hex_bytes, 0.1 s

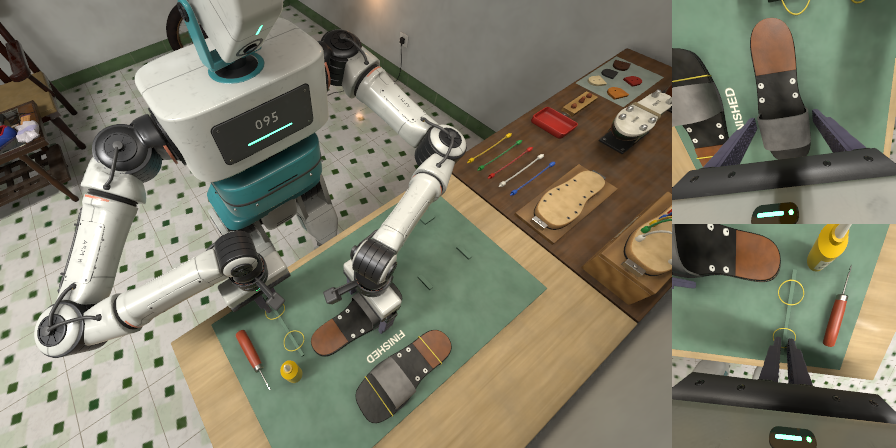R -187 723 239, 0 100 0, -82 0 -58, 12. L 41 751 234, 0 100 0, -57 0 82, 104. Base. Camera 781, -4 85 53, 100 5 0

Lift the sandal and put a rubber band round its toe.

800800800800800800E798008008008008008007FC800800800
